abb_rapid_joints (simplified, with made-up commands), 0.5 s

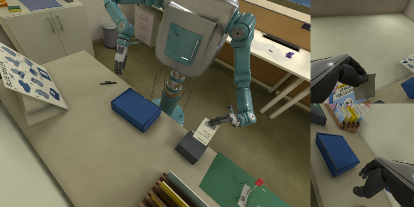R joints 74 66 -96 132 33 -57 64, 402 -215 169, 0 0 -100, 95 32 0, 36, tips 15 21 124, 21 72 125, 4 72 126. L joints -14 28 24 88 140 -60 -89, 403 362 181, 63 -66 -42, -50 7 -86, 0, tips 15 -43 123, 21 -53 125, 5 -57 125. Torso joints 370. Base. Camera 902 276 728, -58 -27 -77, -56 81 15
T_ROB_R: MoveAbsJ [73.8,66.5,-95.9,132.3,32.9,-56.5,64.1], v10, fine, tool0;
T_ROB_R: g_MoveTo 35.7;
T_ROB_R: Set_thumb [15.1,21.3,124.3];
T_ROB_R: Set_index [21.1,71.8,125.4];
T_ROB_R: Set_middle [4.0,72.2,125.7];
T_ROB_L: MoveAbsJ [-13.9,27.6,23.7,88.0,139.9,-59.9,-89.1], v10, fine, tool0;
T_ROB_L: g_MoveTo 0.0;
T_ROB_L: Set_thumb [15.1,-43.4,123.3];
T_ROB_L: Set_index [20.7,-53.3,125.1];
T_ROB_L: Set_middle [4.7,-57.3,124.6];
Set_torso [369.8];
Set_base [0.0,0.0,0.0];

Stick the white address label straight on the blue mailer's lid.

T_ROB_R: MoveAbsJ [73.7,66.4,-95.9,132.2,32.8,-56.5,64.1], v10, fine, tool0;
T_ROB_R: Set_thumb [14.7,21.2,124.7];
T_ROB_R: Set_index [21.1,72.0,125.4];
T_ROB_R: Set_middle [4.0,72.3,125.7];
T_ROB_L: MoveAbsJ [-14.5,27.8,24.1,89.2,140.2,-59.4,-88.4], v20, fine, tool0;
T_ROB_L: Set_thumb [16.3,-49.7,121.1];
T_ROB_L: Set_index [20.2,-46.1,122.1];
T_ROB_L: Set_middle [4.7,-55.6,123.7];
Set_base [0.1,0.0,0.0];
